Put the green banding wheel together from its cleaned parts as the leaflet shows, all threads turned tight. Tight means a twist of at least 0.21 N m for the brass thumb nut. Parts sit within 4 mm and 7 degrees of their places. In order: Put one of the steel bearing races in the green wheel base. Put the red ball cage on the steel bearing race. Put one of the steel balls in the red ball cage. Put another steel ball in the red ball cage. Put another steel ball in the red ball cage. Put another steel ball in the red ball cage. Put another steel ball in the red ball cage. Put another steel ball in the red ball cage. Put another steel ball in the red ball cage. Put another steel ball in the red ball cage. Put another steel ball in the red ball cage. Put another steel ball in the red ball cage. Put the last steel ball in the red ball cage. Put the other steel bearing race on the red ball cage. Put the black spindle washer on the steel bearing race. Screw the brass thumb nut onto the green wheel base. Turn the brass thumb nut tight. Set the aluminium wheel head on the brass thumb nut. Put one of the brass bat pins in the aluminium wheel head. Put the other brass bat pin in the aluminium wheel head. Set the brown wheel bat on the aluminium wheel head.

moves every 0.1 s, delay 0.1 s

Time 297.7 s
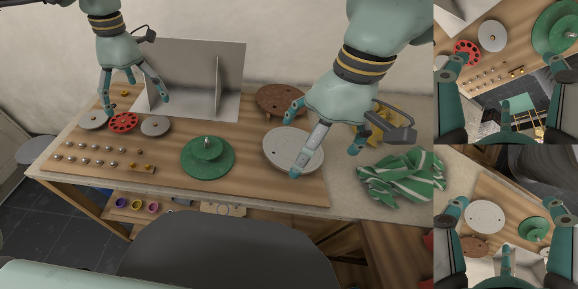C551 R548570308500600500401500513127t500428647i562536647m438536647e615532294 L448575352500600500600500492128t500572647i562464647m438464647e394518308 E508550

R559510478t500506500i491495500m509495500 L499535525500477500500t500494500i496502500m504502500
R565512475t500505500i491495500m509495500 L500537526501476500500i497502500m503502500
R565512475t500506500i490494500m510494500 L499538525501475500500t500500501i492505501m508505501
R560511477t500507500i490494500m510494500 L499540522501476500500t500503500i499501500m502501500
R546507482t500508500i490494500m510494500 L498542518501482500500t500498500i495503500m505503500
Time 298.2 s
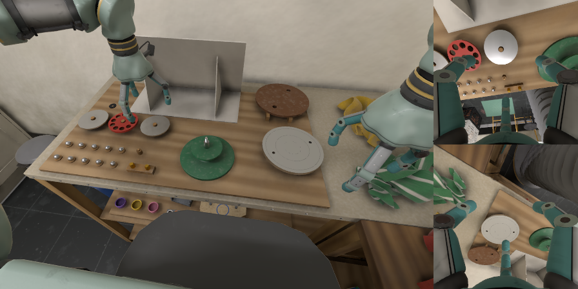C551 R569575300499600500401499513103t500437647i550529647m450529647e632536274 L447588362500600500598500522112t500565647i555468647m445468647e396526313 E508550

R532505487t500508500i490494500m510494500 L499543513501489500500t500487500i485508500m515508500
R516502493t500508500i490494500m510494500 L499541508t500498499i502498499m497498499
Rt500508500i490494500m510494500 L499537504500498500500
Rt500508500i489494500m511494500 L499529501
Rt500511500i489494500m511494500 L499523499
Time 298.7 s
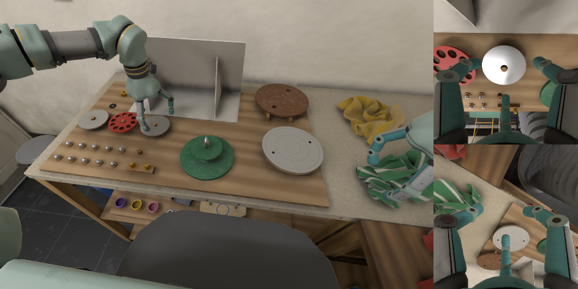C550 R583577295499600500401500513071t500450647i535520647m465520647e640539259 L446606368500600500592500539104t500562647i551470647m449470647e398537317 E508550

Rt500512500i495497500m505497500 L499518499m499499500
Rt500512500i496497500m504497500 L499515498i501500500
Rt500512500 L500509499
Rt500505498i491495497m509495497
Rt500503500i499500500m501500500 L500500499
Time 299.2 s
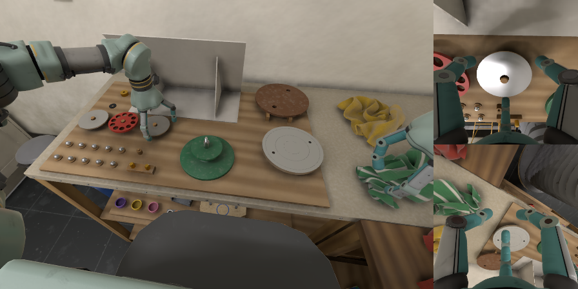C550 R583577295500600500401500513043t500469647i525514647m475514647e640539259 L446615368500600500592500539112t500564646i555468646m445468647e398542318 E508550

Rt500504499i495497498m505497498
Rt500511498i490494496m510494496
Rt500501500i501500500m499500500
Rt500498501i506503502m494503502
R499498498i508505503m492505503 L499499499
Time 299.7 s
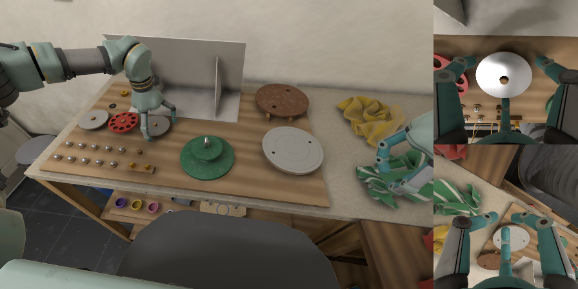C550 R583577295500600500401500513025t500476645i516509644m484509644e640539259 L446615368500600500592500539112t500564646i555468646m445468647e398542318 E508550

hold
hold
L499498499
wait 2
Lt500494500i495503500m504503500
hold
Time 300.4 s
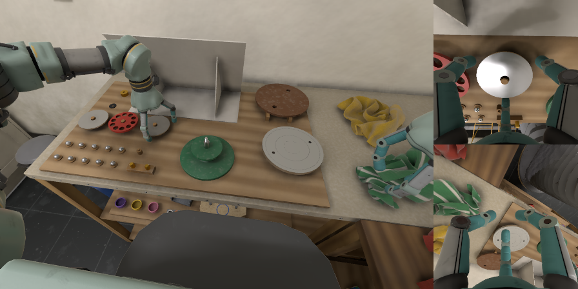C551 R583577295500600500401500513040t500472646i524514647m476514647e640539259 L446615368500600500592500539112t500564646i555468646m445468647e398542318 E508550

Li495503500m504503500
Li495503500m505503500
Li495503500
Lt500499500i495503500m501500500
Lt500497500i495503500
